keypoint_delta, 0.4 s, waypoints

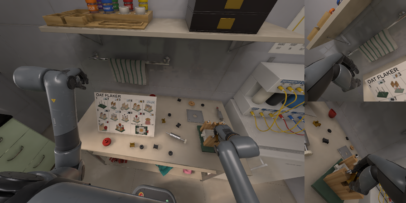R 387 590 272, 29 95 10, 0 -10 99, 22, tips 17 27 123, 25 67 124, 6 64 125, -14 43 56. L -345 332 429, -5 94 34, 9 34 -94, 14, tips 16 -31 123, 25 -62 124, 6 -62 124, -13 -40 66. Base. Camera 739, 0 73 68, 100 0 0

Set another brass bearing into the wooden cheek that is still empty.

R502504517497497484497507455t503527491i499486496m500487495r500500500 L501500501500502495499499504t500501500i500500500m500500500r500500500
